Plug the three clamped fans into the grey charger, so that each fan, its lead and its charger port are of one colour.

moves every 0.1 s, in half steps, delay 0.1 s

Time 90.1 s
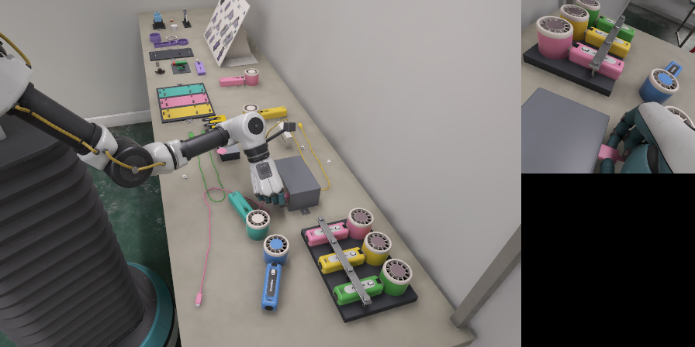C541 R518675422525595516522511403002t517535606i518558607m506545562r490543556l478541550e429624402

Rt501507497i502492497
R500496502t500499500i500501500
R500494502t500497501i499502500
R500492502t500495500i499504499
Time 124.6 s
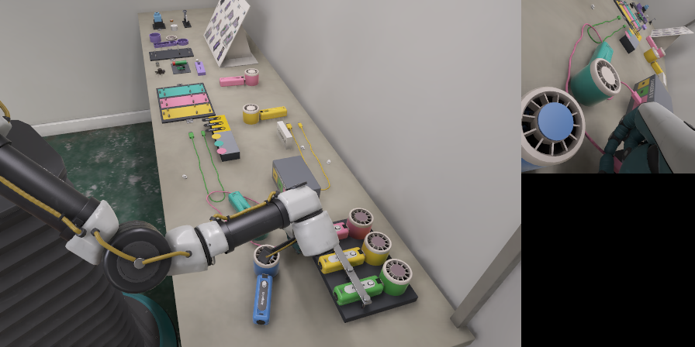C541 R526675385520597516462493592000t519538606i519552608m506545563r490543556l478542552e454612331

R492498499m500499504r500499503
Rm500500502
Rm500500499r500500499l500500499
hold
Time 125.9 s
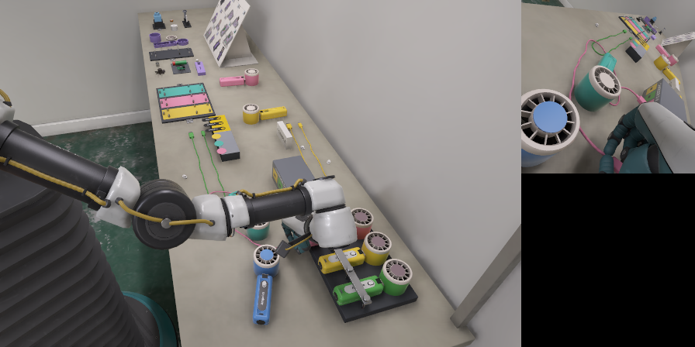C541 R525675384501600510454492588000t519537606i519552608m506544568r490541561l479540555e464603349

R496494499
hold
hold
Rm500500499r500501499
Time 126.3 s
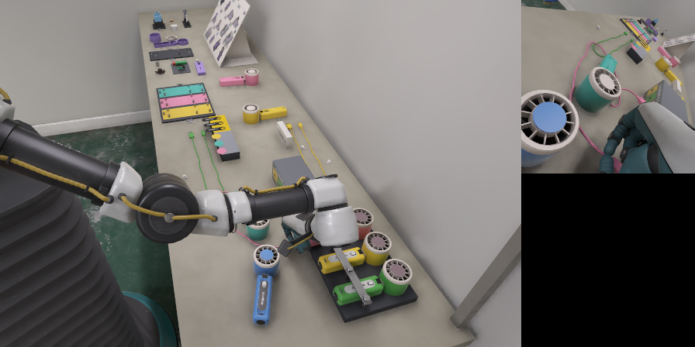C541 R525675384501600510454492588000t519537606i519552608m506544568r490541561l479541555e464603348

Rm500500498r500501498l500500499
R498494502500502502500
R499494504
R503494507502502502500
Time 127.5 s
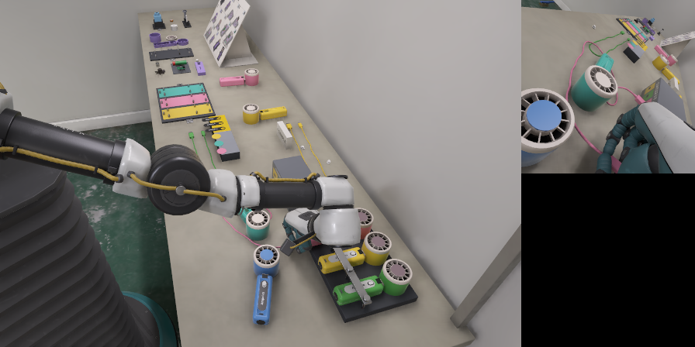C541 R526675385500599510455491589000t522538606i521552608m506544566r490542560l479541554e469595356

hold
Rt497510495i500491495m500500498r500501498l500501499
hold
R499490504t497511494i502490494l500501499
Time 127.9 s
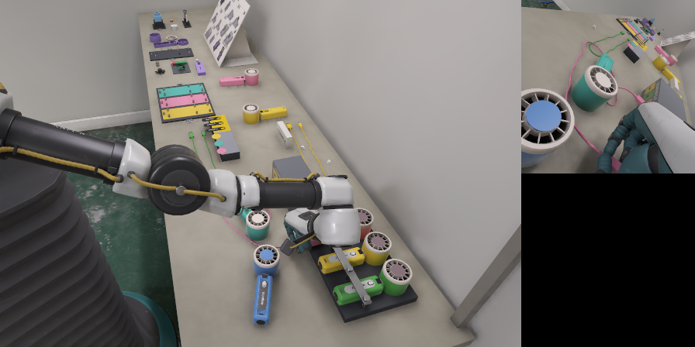C541 R526675385499599510455491589000t521538607i519551608m507545564r490543557l478541552e469595356

Rt498512493i503489493m500500501r500500501l501500500
R501490506i503488492m500500502l501499501
Rt498513492r500499502
Rt498514492
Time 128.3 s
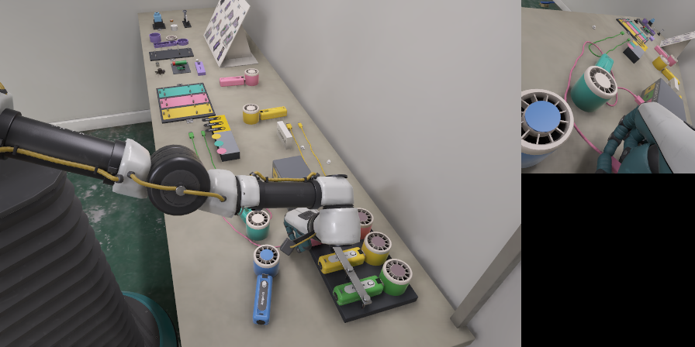C541 R526675385499599510455491589000t522538607i519551608m507544565r490542558l479541553e469595356

Rt498514491i503487491
hold
Rt498515490i503486490
hold
Rt498516489i503485489r500500499
hold
R501488504t499518489i504484488r500501499
hold
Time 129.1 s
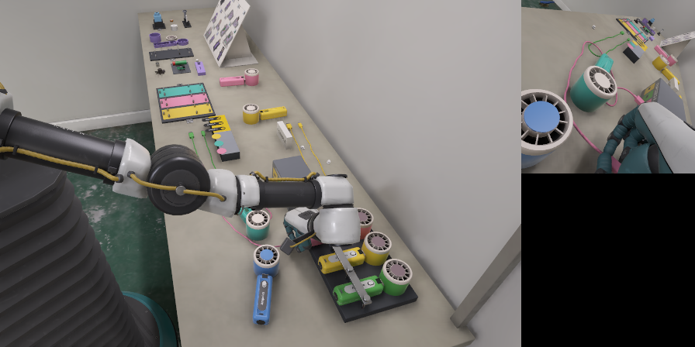C541 R526675385499599510455491589000t522539607i519552608m507545566r490542558l479541553e469595356

R502488502t499519488i504483487m500500499l500501499
R502488502t499519487i504482486r500500499
hold
Rt499520486i504481485m500500499
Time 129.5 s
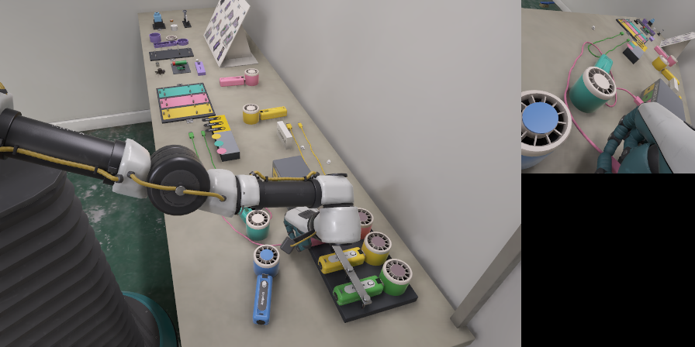C541 R526674386499599510455490589000t522539607i519552608m507545565r490542558l478541552e469595356

hold
Rt500521485i505480484r500501499
R504492501e495504491
R508492499499504492500t499518487i504482486m500500499l500500499e481536467
R502492498500506490500t499517489i504484488e465562440
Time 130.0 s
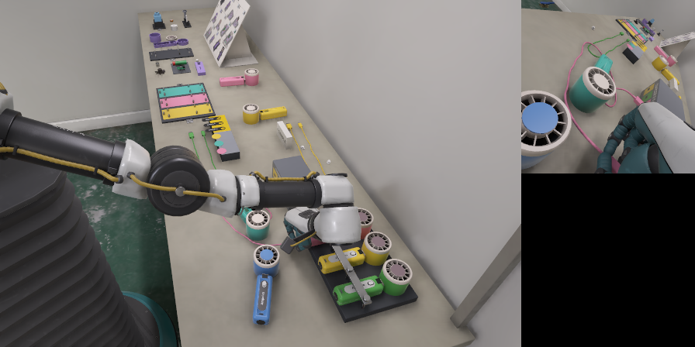C541 R526674386500599510456491589000t522539607i519552608m507545564r490543557l478542552e467599353

R498490500500508488500t498515490i503485489e463554438
R498492500500508488500t498514491i503486490r499500499
R496492499500510486500t498513491
R494494501501516480500t498513492i503487491
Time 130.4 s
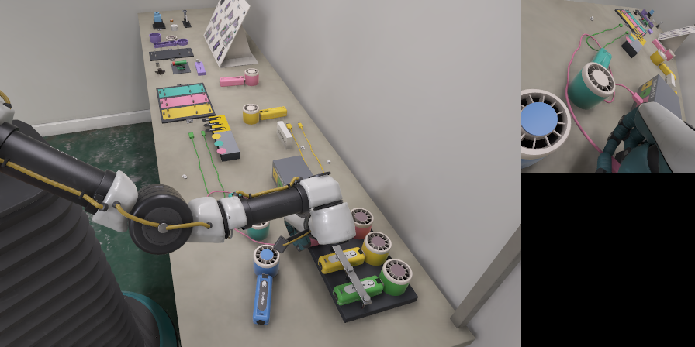C541 R527674386508599509460495591000t522539607i519552609m507545563r490543556l478541551e460609341

R494494499502518476500
R494494499502518476500t498512492
R496494499500512484500i503487491
R498494500501506492500
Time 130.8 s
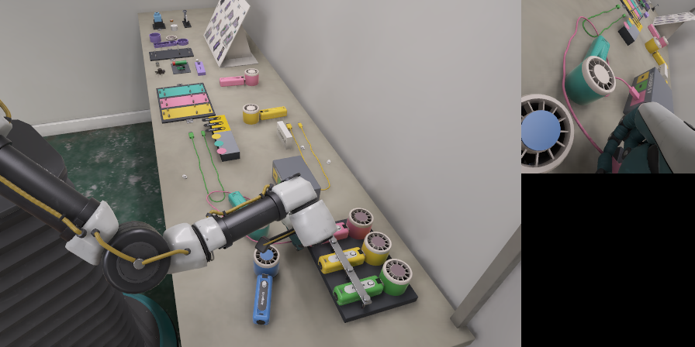C541 R527674386524597508470500595000t521539607i519552609m507545563r489543556l478541551e452614329

R498494500
hold
hold
R500494498
R501494496
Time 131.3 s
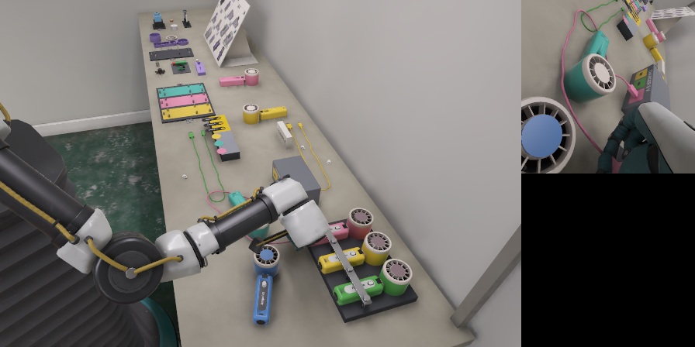C541 R527674386526596508471499596000t521539607i519552609m507545563r489543556l478541551e452614329

R505494497
R507496497
hold
hold
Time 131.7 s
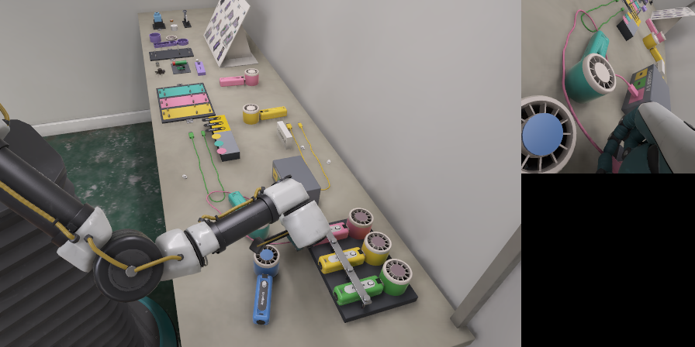C541 R527674385526596508471499596000t521539607i519552609m507545563r489543556l478541551e452614329

R498494498
R492494499
hold
Rt499511493i503488491
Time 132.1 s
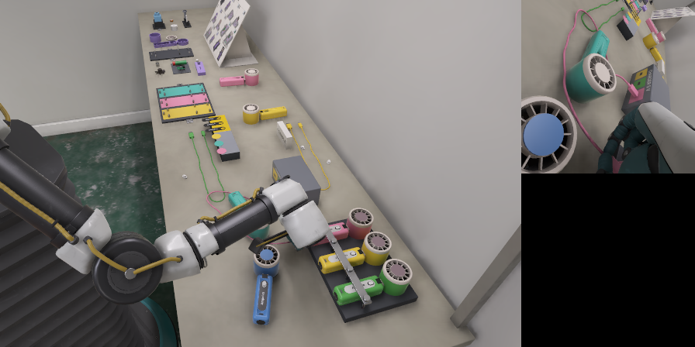C541 R527674385526596508471499596000t520539607i519552609m507545563r489543556l478541551e451614328

Rt499507495i502493494m500500502r500500502l500499501
Rt498498498i500504497m500499507r500499504l501499503
R496492499t498492501i499511499m500500506r501497507l501497506
R494490499t497491500i497512500m500500506r501498507l501498507
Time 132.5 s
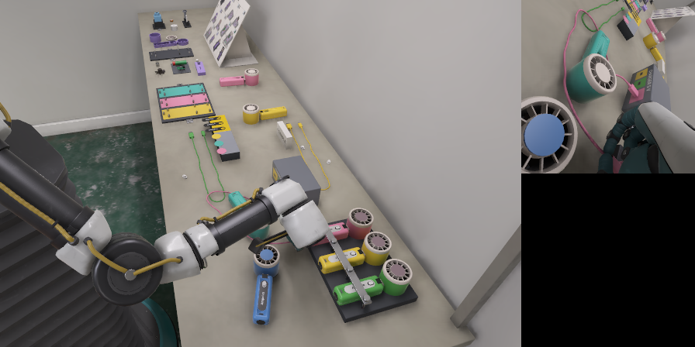C541 R526673385526596508472500596000t519537606i519556607m507544569r490541560l478540554e451614328

R496484499t499492501i498509501m499500506r500499505
R496476501i499503500l500501503
R500462502t500499500m500500502r500500502
R502450502m500500501l500500501
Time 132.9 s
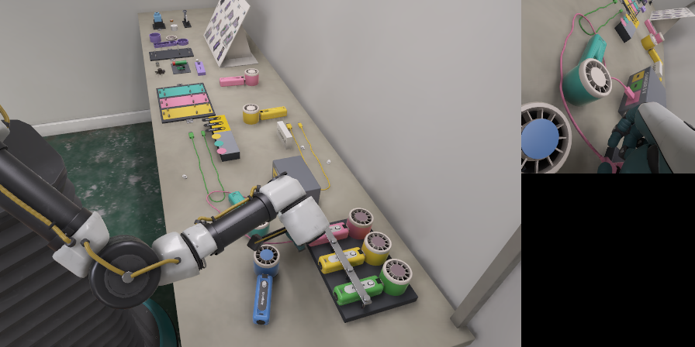C541 R526669385526596508472500596010t518529607i517565608m506544574r490540565l478539559e452613325

R508448503
R514454504
R509470505
hold
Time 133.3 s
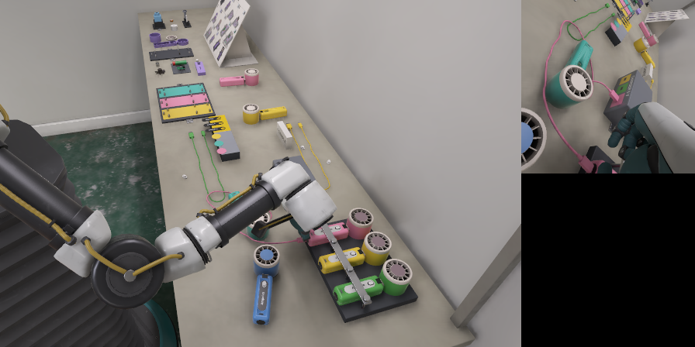C541 R529661386526596508472500596010t517529607i517565608m506543574r490540566l478539560e454610325

hold
R498496500
hold
R498504500
R500514502
R500530502
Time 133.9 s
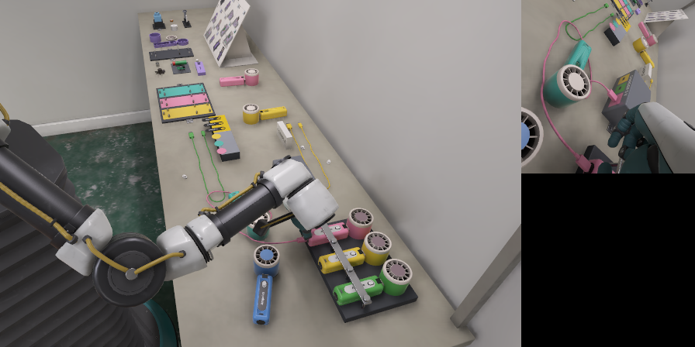C541 R529662386526596508472500596010t517529607i517565608m506543574r490540566l478539560e454611326

R502544502
R500548500
R498538500
R496526499
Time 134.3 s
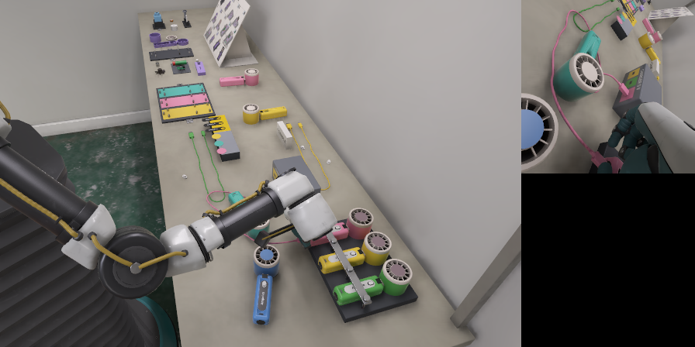C541 R529672386526596508472500596010t517529607i517565608m506543574r490540566l478539560e453613330

R496514499
R496506499
hold
hold
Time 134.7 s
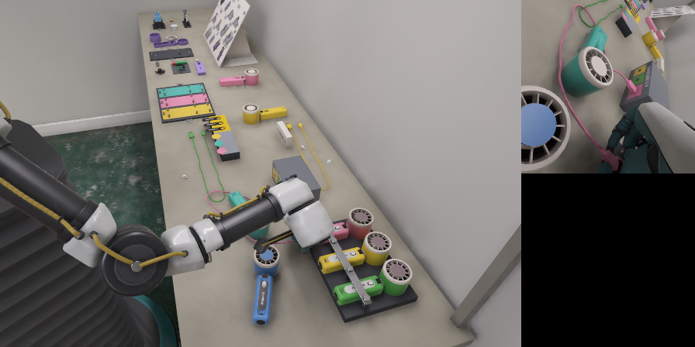C541 R529674386526596508472500596010t517529607i517565608m506543574r490540566l478539560e453614331

hold
Rt500505500i501495500
hold
Ri501495500
Rt500499500i500495500
Rt500497500i500495500
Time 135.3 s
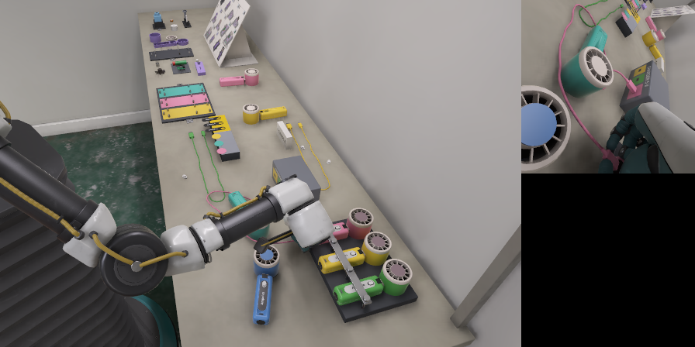C541 R529674386526596508472500596003t517533607i518559608m506543574r490540566l478539560e453614331

Rt500497499i500494499
Rt501503498i501496498m500500499l501500499
Rt501512494i502491493m500500497r500500497l501500498
Rt502519491i503486490l501500497
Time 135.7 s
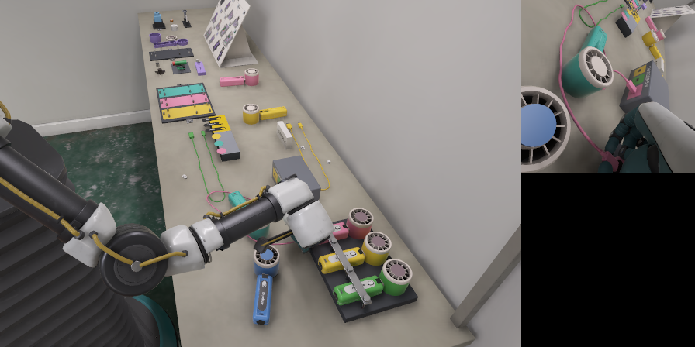C541 R529674386526596508472500596003t518532606i519555608m506543574r490540566l479539560e453614331

Rt502518490i504485489m500500497r500500497
Rt502519489i504482488m500500497r500500497l501500497
Rt502519489m500500497r500500497
Rm500500497r500500497l501500498
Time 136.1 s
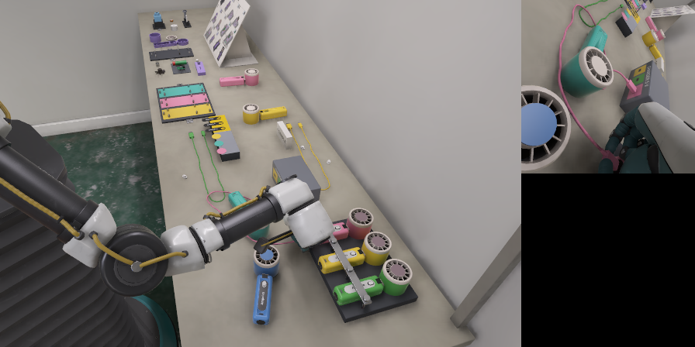C541 R529674386526596508472500596001t518533607i519556608m506544570r490540562l479539556e453614331

R498498498m500500497r500500497l500500498
R500498498
Rm500500497r500501497l500500498
hold
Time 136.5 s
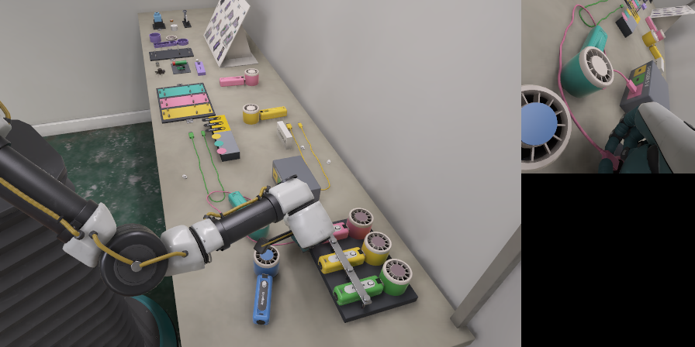C541 R529674386526596508471500596001t518534607i519556608m506544567r491540559l479539554e453614332

Rt502519488m500500497r499501498l500501498
hold
Rt502521487i504480486m500501498r499501499
R502496500t502522485i505479484r500502499l500501499
R504496501
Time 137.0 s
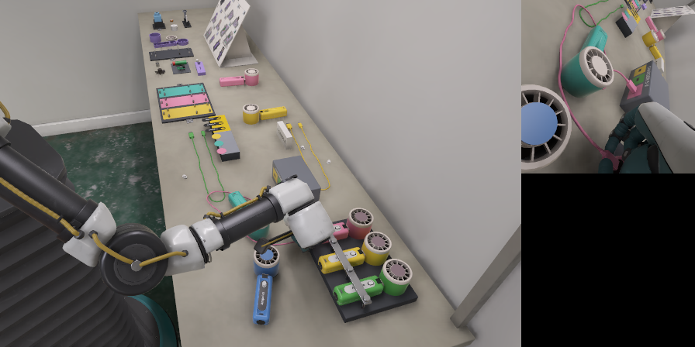C541 R529674386526596508471500596001t518534607i519556608m506544563r490542556l479540551e453614332

R506496501l500501500
R506496501
hold
hold
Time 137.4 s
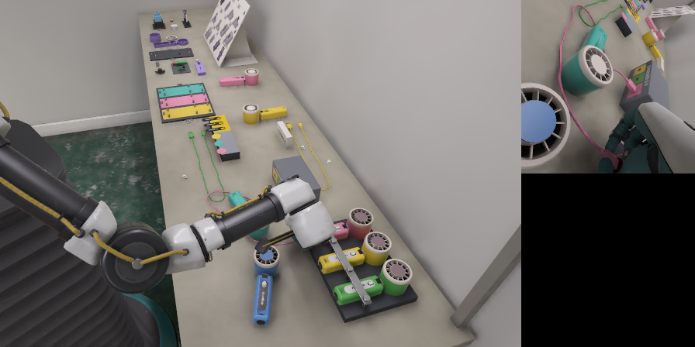C541 R530674386526596508471500596001t519534607i519556609m506545563r490543556l478541551e454613332

hold
hold
hold
R498496502
R496496501
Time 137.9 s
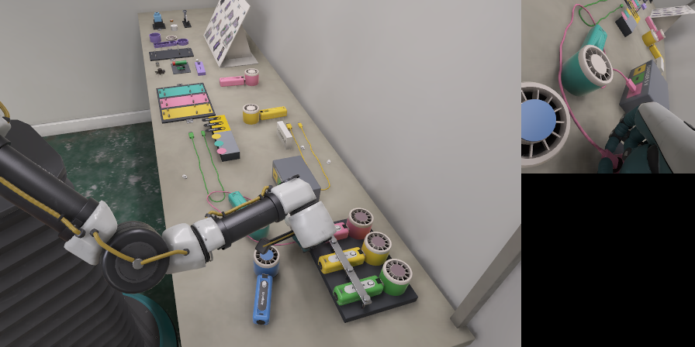C541 R530674386526596508471500596001t519534607i518556609m506545563r490543556l478541551e454614332

R494496499
Rt501517490i504483488
R496496499t500506497i501493496
R498496502t500499500i500501500
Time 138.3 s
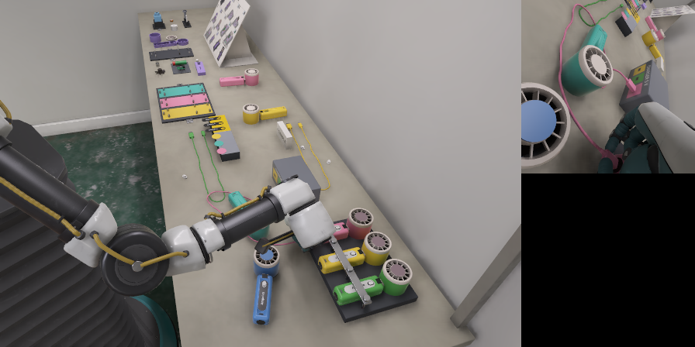C541 R530674386526596508472500596001t518534607i518556609m506545563r490543556l478541551e453614331

R498494502t500496501i499503500
R496492499t500494501i499505500
R496484499t499493500i499509499m500499505r500500503l500499502
R496476499t499498499i499506499m500498507r500499504l501498505
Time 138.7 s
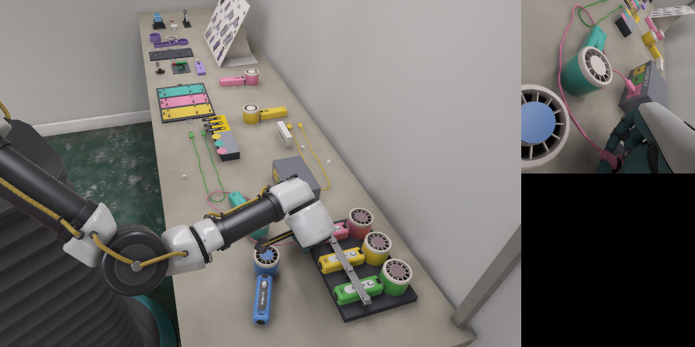C541 R529673385526596508472500596010t518528608i518562609m506544563r490543557l478541552e453613331

R500460502t500501499i500503499m500498508r500498507l500499504
R502450502t500503499m500500506r500499504
R510446503m500501505r500501503l500500502
R514454504r500500502
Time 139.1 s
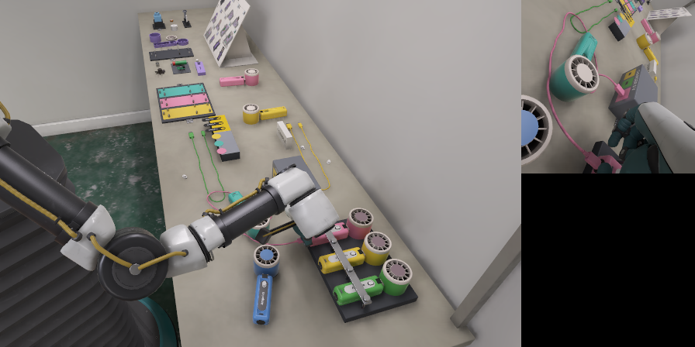C541 R530664386526596508472500596009t518529606i518565608m506543572r490541563l478540556e455611328

R509470505
R502488502l500500502
Rr500500502
Rr500500502
Rr500499501l501500501
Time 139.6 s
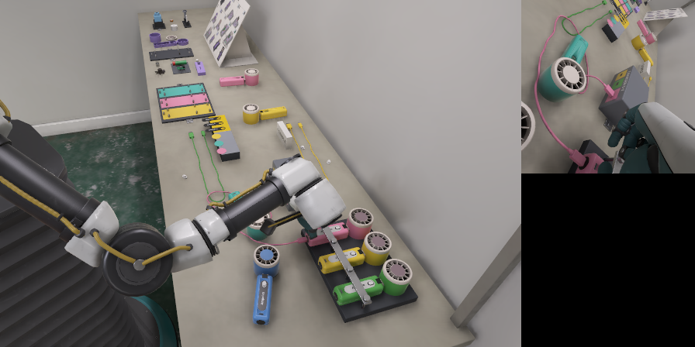C541 R532661386526596508472500596009t518530606i518565608m506544574r490541565l478539559e456610329

R498492500500502500500t500497500i500502500r500499501
R498482500500506502500
R498466502499512506500
R498448502497520510500
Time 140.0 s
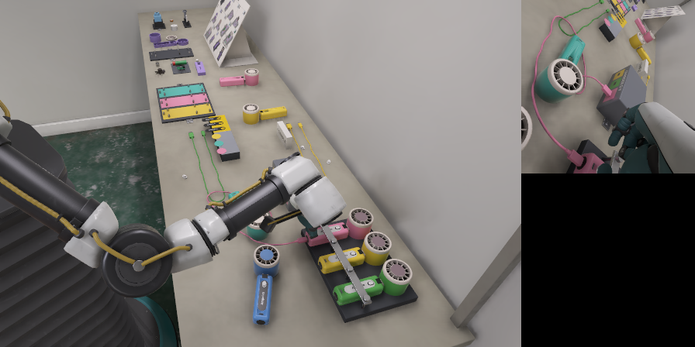C541 R532657386524597506477499597013t518527606i518567608m506544574r490540566l479539559e456609328

R498450502497518510500
R498472502499510504500
hold
R498496500
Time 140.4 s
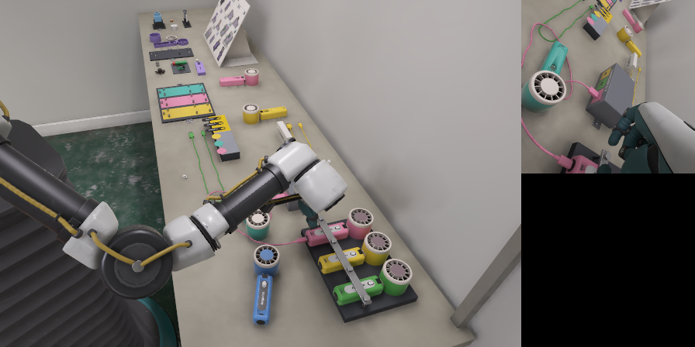C541 R532652386521598504484500599013t518527606i518567608m506544574r490540566l479539559e457608326

R498496500
hold
B502503499
B505510497
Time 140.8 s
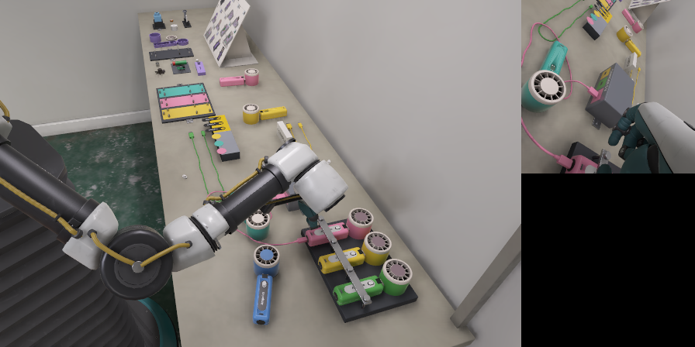C541 R532652386521598504484499599013t518527606i518567608m506544574r490540566l479539559e457608327

B509517495
B513524493
B517530490
B520536488
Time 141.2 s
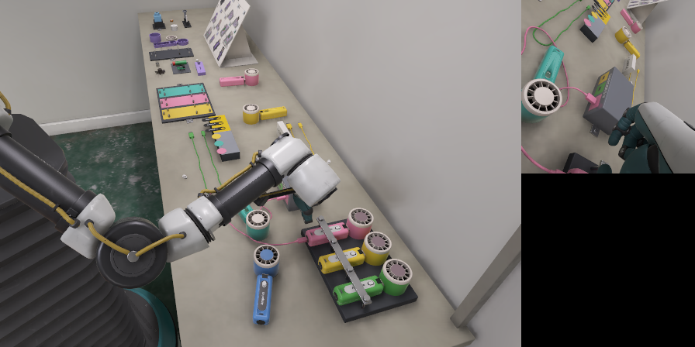C541 R529652393521598504486499599013t518527606i518567608m506544574r490540566l479539559e452608335

B523541487
B526547486
B529551484
B531555483
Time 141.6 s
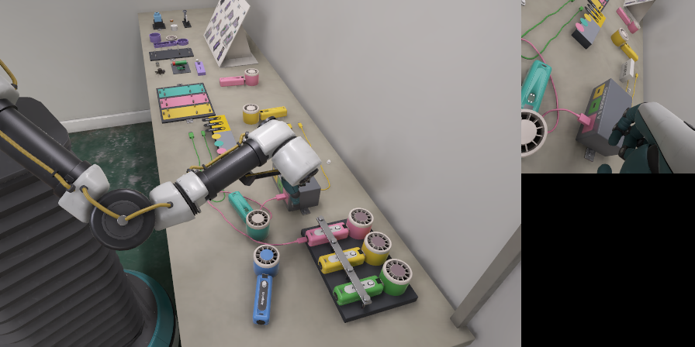C541 R523652408521598503490499600013t518527606i518567608m506544574r490540566l479539559e444608353

B533558482
B534560481
B535561481
B536563480
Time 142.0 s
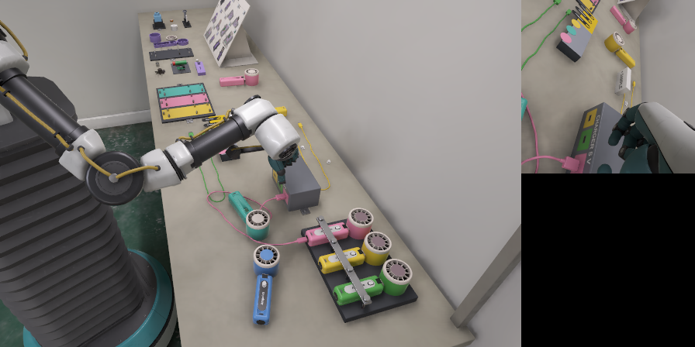C541 R516652427522598501496500600013t518527606i518567608m506544574r490540566l479539559e435608377

B535562480
B534561481
B534561481
B533558482
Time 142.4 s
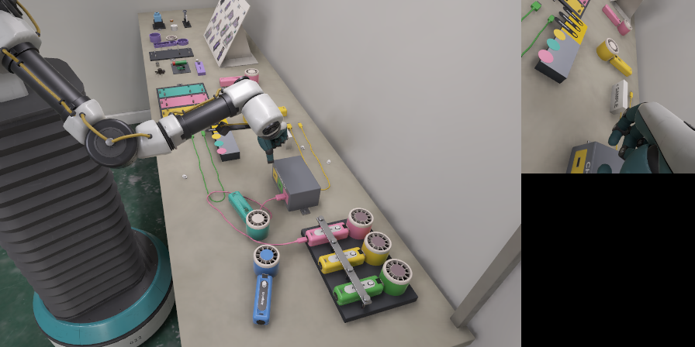C541 R511652448522598500502500600013t518527606i518567608m506544574r490540566l479539559e426608402

B532556482
B529551484
B527548485
B524542487
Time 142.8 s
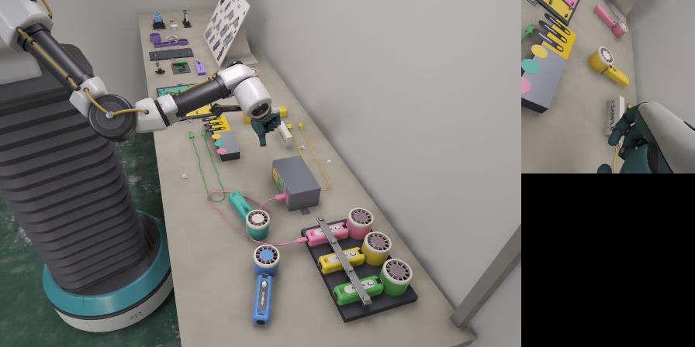C541 R507652465521598499507500600013t518527606i518567608m506544574r490540566l479539559e421608424

B520536489
B517531490
B514525492
B510518494
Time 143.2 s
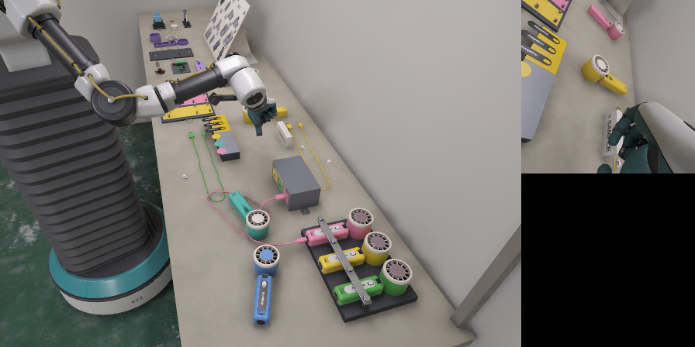C541 R505652477522598498510500599013t518527606i518567608m506544574r490540566l479539559e417608437

B506512497
hold
hold
hold
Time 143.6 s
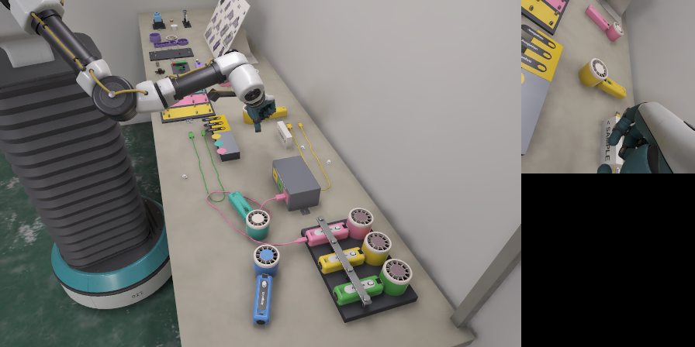C541 R505652478521598498510500599013t518527606i518567608m506544574r490540566l479539559e417608440

hold
hold
hold
hold
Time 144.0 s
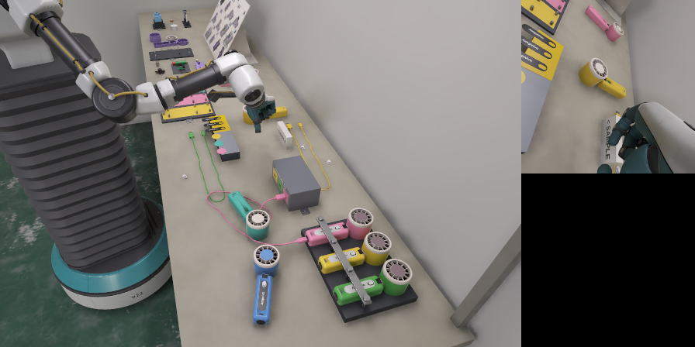C541 R505652478522598498510500599013t518527606i518567608m506544574r490540566l479539559e417608440

hold
hold
hold
hold
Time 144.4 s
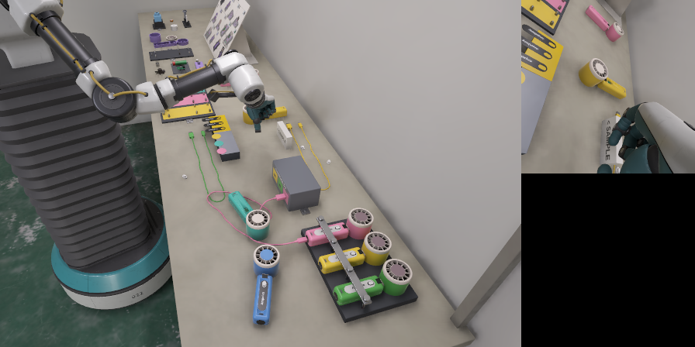C541 R505652478521598498510500599013t518527606i518567608m506544574r490540566l479539559e417608440

R488496503500504502500
R479496507502510504500
R463496512505520507500
R450496516507528511500
